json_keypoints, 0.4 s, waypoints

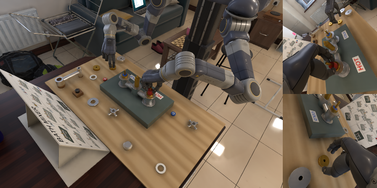R 397 -264 58, 2 2 -100, 71 71 2, 50, tips 15 15 125, 23 79 125, 6 79 125, -10 40 66, -21 39 60. L 468 86 144, 2 -2 -100, -17 98 -2, 16, tips 15 -30 124, 25 -60 125, 6 -62 125, -10 -42 56, -22 -42 51. Base. Camera 938 414 713, -53 -43 -73, -68 72 7
{"right": {"points": [394.6, -265.9, 177.6, 372.1, -288.8, 56.8, 421.4, -239.3, 58.5], "thumb": [14.7, 14.6, 124.6], "index": [23.4, 79.3, 125.3], "middle": [6.3, 79.5, 125.3], "ring": [-9.8, 40.3, 66.0], "little": [-21.4, 38.9, 59.6]}, "left": {"points": [466.4, 88.6, 263.7, 465.1, 103.8, 143.3, 471.3, 68.0, 144.2], "thumb": [15.3, -29.7, 124.3], "index": [24.6, -60.2, 125.4], "middle": [6.5, -61.9, 125.4], "ring": [-10.0, -42.1, 56.1], "little": [-21.9, -42.0, 50.9]}, "base": [0.0, 0.0, 0.000]}

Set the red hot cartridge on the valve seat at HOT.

{"right": {"points": [394.5, -265.8, 177.7, 372.1, -288.6, 56.9, 421.3, -239.3, 58.5], "thumb": [14.8, 14.5, 124.9], "index": [23.4, 79.4, 125.7], "middle": [6.2, 79.0, 125.5], "little": [-20.9, 39.3, 59.0]}, "left": {"points": [466.4, 88.7, 254.4, 466.3, 96.7, 134.2, 470.1, 75.2, 134.8], "thumb": [16.9, -41.7, 121.2], "index": [23.2, -53.7, 123.4], "middle": [6.2, -56.2, 123.3], "ring": [-10.5, -41.6, 56.7], "little": [-21.2, -41.2, 51.4]}}
